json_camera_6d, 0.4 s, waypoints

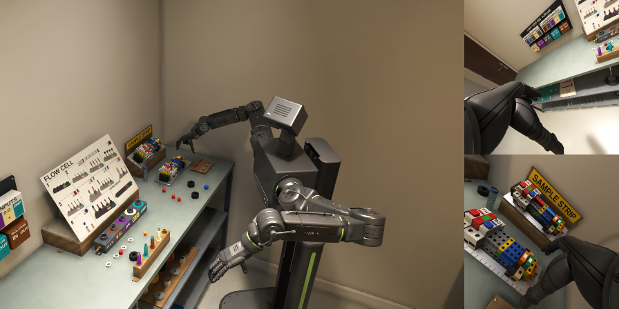R -260 -26 2182, -9 87 48, -94 -23 24, 81, tips 13 -9 104, 20 88 105, 5 88 105, -8 34 56, -17 33 50. L -10 336 1112, -8 86 50, 97 -4 22, 81, tips 13 10 103, 18 -89 104, 3 -90 105, -11 -90 102, -24 -88 86. Base. Camera 1193, 8 -87 -49
{"right": {"position": [-0.260, -0.026, 2.182], "rotation": [-0.325, 0.434, -0.840, -0.941, -0.235, 0.243], "gripper": 0.081, "thumb": [0.013, -0.009, 0.104], "index": [0.020, 0.088, 0.105], "middle": [0.005, 0.088, 0.105], "ring": [-0.008, 0.034, 0.056], "little": [-0.017, 0.033, 0.050]}, "left": {"position": [-0.010, 0.336, 1.112], "rotation": [-0.210, -0.501, 0.840, 0.974, -0.037, 0.222], "gripper": 0.081, "thumb": [0.013, 0.010, 0.103], "index": [0.018, -0.089, 0.104], "middle": [0.003, -0.090, 0.105], "ring": [-0.011, -0.090, 0.102], "little": [-0.024, -0.088, 0.086]}, "base": [0.000, 0.000, 0.000]}

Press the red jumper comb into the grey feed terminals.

{"right": {"position": [-0.202, 0.013, 2.200], "rotation": [-0.336, 0.439, -0.833, -0.938, -0.233, 0.256], "gripper": 0.050, "thumb": [0.013, 0.010, 0.105], "index": [0.020, 0.068, 0.106], "middle": [0.005, 0.068, 0.105], "ring": [-0.008, 0.034, 0.056], "little": [-0.017, 0.033, 0.050]}, "left": {"position": [-0.009, 0.337, 1.112], "rotation": [-0.210, -0.501, 0.840, 0.974, -0.036, 0.222], "gripper": 0.081, "thumb": [0.013, 0.010, 0.103], "index": [0.018, -0.089, 0.104], "middle": [0.003, -0.090, 0.105], "ring": [-0.011, -0.090, 0.102], "little": [-0.024, -0.088, 0.086]}, "base": [0.000, 0.000, 0.000]}
